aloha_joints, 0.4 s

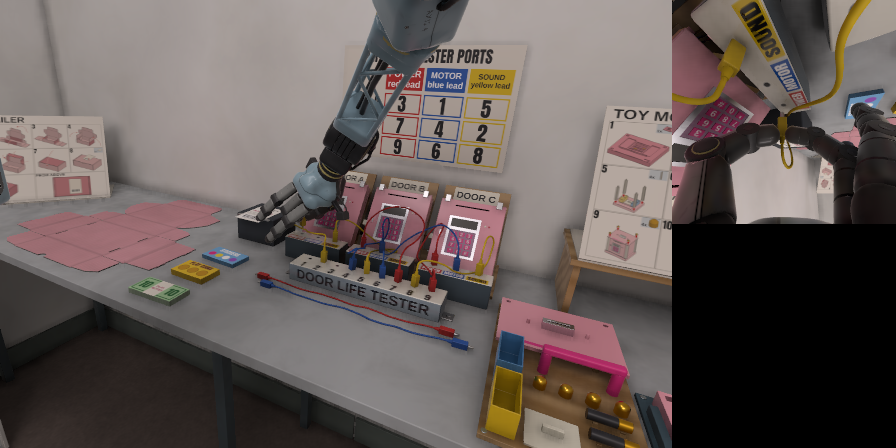R joints -11 78 55 84 -37 27 -143, 544 681 95, -22 57 -79, -93 -37 0, 5, tips 0 -17 157, 30 96 176, 0 11 160, -30 95 176. Torso joints 590. Base. Camera 375 -188 402, 27 90 -34, 96 -27 5
[-0.192, 1.364, 0.963, 1.467, -0.639, 0.470, -2.494, 0.03, 0.000, -0.017, 0.157, 0.030, 0.096, 0.176, 0.000, 0.011, 0.160, -0.030, 0.095, 0.176, 0.590, 0.000, 0.000, 0.000]

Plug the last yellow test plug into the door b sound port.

[-0.188, 1.344, 0.971, 1.478, -0.634, 0.481, -2.485, 0.00, 0.000, -0.004, 0.149, 0.030, 0.096, 0.176, 0.000, -0.012, 0.144, -0.030, 0.094, 0.176, 0.590, 0.000, 0.000, 0.000]
